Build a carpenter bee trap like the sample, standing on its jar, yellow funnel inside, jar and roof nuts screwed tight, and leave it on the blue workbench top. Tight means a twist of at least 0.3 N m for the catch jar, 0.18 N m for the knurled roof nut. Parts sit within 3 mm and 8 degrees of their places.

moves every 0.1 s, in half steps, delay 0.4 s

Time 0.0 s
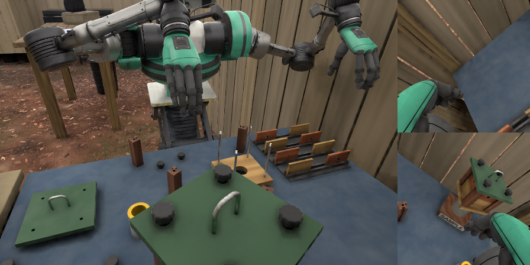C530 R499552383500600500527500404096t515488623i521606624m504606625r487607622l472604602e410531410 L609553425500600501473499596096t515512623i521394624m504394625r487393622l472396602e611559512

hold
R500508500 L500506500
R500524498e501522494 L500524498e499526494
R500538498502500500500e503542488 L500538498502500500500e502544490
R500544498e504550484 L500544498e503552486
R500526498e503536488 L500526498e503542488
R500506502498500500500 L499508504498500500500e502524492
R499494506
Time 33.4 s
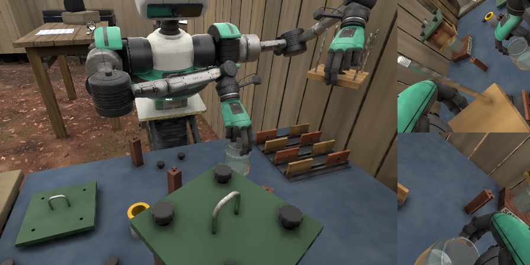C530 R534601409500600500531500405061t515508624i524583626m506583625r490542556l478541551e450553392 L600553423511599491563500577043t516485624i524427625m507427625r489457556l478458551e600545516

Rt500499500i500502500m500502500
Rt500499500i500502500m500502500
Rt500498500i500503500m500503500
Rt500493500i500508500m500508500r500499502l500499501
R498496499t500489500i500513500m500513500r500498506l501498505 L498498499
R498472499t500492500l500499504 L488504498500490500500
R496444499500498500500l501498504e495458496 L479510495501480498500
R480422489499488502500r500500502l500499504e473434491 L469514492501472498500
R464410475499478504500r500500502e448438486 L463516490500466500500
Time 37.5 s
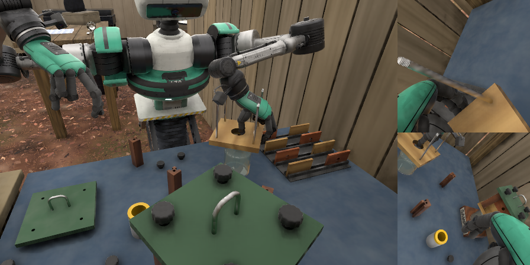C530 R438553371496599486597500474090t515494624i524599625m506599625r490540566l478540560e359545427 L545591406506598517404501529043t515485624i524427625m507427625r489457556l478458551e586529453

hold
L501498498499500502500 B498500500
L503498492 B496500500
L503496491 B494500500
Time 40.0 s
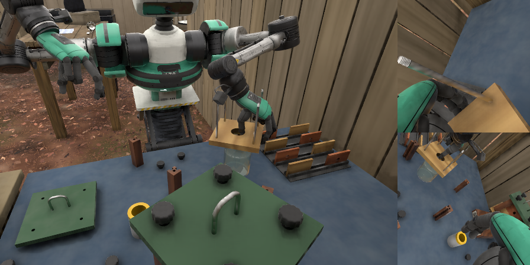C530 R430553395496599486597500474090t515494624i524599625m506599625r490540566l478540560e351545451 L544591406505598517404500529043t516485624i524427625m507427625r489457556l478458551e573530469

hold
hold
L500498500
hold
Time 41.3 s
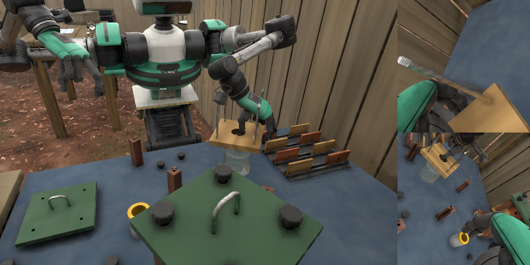C530 R429553397496599486597500474090t515494624i524599625m506599625r490540566l478540560e350545454 L545591406505598517404500529043t516485624i524427625m507427625r489457556l478458551e571529471

R567500463531532483500i500505499
R579502461536538480500
R583502467539540479500
R584502477539540479500
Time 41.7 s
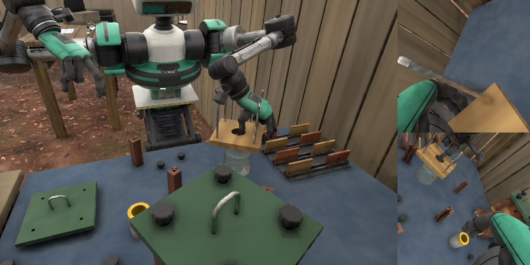C530 R432552396498600491595499469096t515491624i524602625m506603626r490540566l478540560e351545452 L545591406505598517404500529043t516485624i524427625m507427625r489457556l478458551e571529471

R588504496532536481500
R592506514522528484500
R594508536515520486500e527500477
R592510554510516489500
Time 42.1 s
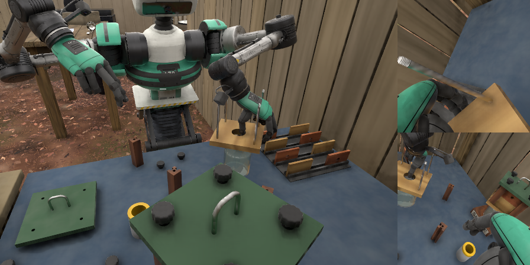C530 R449553389514598517583498444096t515488623i524606624m506606625r490540566l478540560e361548438 L545591406505598517404500529043t516485624i524427625m507427625r489457556l478458551e571529471

R588510563508514490500
R587512567508512490500
R585510569508512488500
R585512569508512488500
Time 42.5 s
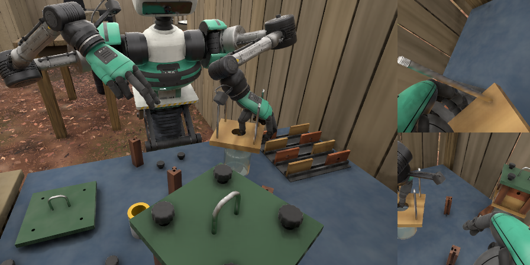C530 R469555394528592529570500429096t515488623i524606624m506606625r490540566l478540560e369549430 L545591406505598517404500529043t516485624i524427625m507427625r489457556l478458551e571529471

R585518567510512491500e548502472
R580526563510514489500e546502475
R562548546511522480500e525526489
R542568527512530470500e498550506
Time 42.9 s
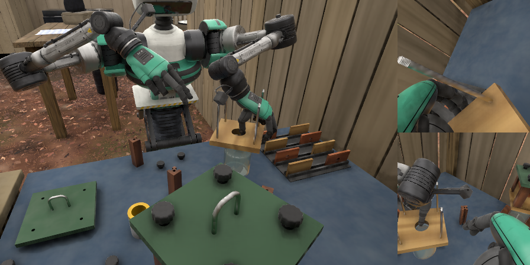C530 R489557408538587531564500423096t515488623i524606624m506606625r490540566l478540560e376550425 L545591406505598517404500529043t516485624i524427625m507427625r489457556l478458551e571529471

R515588505513536462500
R496600488512540458500
R482608477513540456500
R479610474513540456500
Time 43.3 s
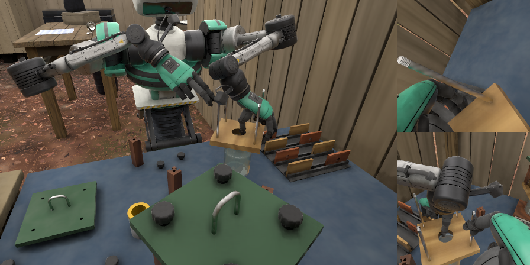C530 R505565419552580531552499415096t515488623i524606624m506606625r490540566l479540560e385552420 L545591406505598517404500529043t516485624i524427625m507427625r489457556l478458551e571529471

R482610473512540458500
R487608475511540460500e492604575
R504592480509532467500e515594562
R525570487505522479500
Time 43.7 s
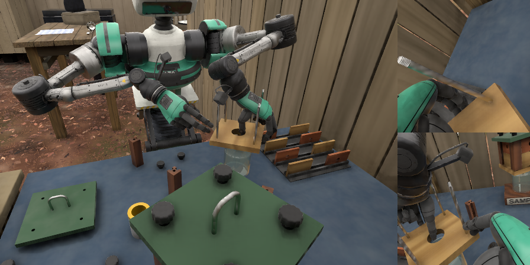C530 R505585415580557518525495403096t515488623i524606624m506606625r490540566l479540560e377570428 L545591406505598517404500529043t516485624i524427625m507427625r489457556l478458551e571529471

R544550489504514489500
R556534491
R556522496500502500500
R549516498e549520491
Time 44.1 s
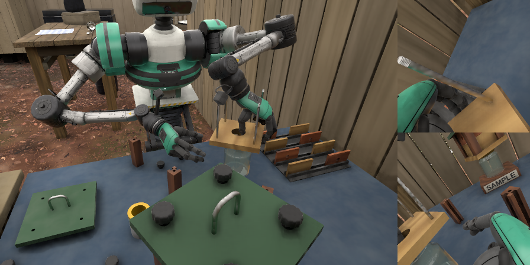C530 R505605410595532501501499400096t515488623i524606624m506606625r490540566l479540560e375591443 L545591406505598517404500529043t516485624i524427625m507427625r489457556l478458551e571529471

R528508499
hold
hold
hold
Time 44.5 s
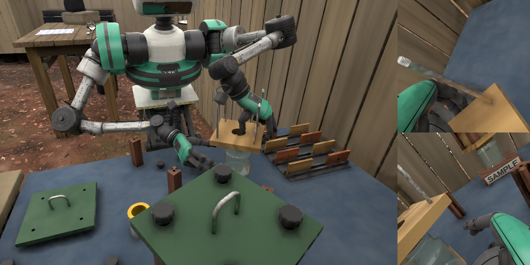C530 R517611409596529497497500400096t515488623i524606624m506606625r490540566l479540560e387602446 L545591406505598517404500529043t516485624i524427625m507427625r489457556l478458551e571529471

hold
hold
hold
hold
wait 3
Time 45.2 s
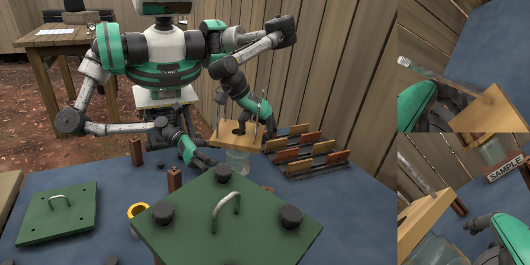C530 R519612409595530497497500400096t515488623i524606624m506606625r490540566l479540560e390603445 L545591406505598517404500529043t516485624i524427625m507427625r489457556l478458551e571529471

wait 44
R518500502
R535498501
R544498500
R546498501
R542498501e541504491
R531498502
R517498499
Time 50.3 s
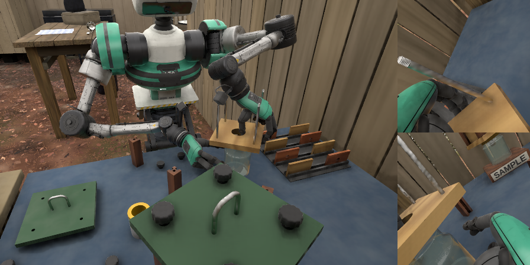C530 R524612409596529497497500400096t515488623i524606624m506606625r490540566l479540560e394604444 L545591406505598517404500529043t516485624i524427625m507427625r489457556l478458551e571529471

hold
hold
hold
hold
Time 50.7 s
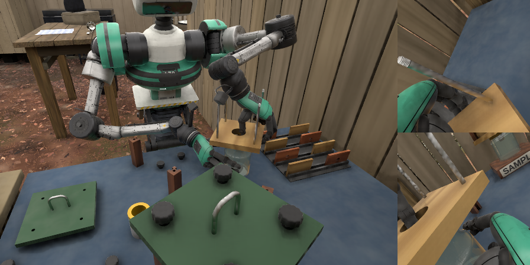C530 R532612409596529497497500400096t515488623i524606624m506606625r490540566l479540560e403605443 L545591406505598517404500529043t516485624i524427625m507427625r489457556l478458551e571529471

hold
Rt500509502i500497501m500497500
Rt500511502i500495501m500495500
hold
Rt500503500i500495500m500495500
Rt500499500i500495500m500495500
Ri500495500m500495500
